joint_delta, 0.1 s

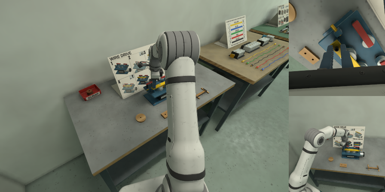R joints 9 36 86 0 58 95, 655 -98 141, 1 0 -100, 97 -25 1, 15. Torso joints 480. Base. Camera 4 130 696, 71 -18 -69, -24 -97 0

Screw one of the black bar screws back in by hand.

R501501499502500193500
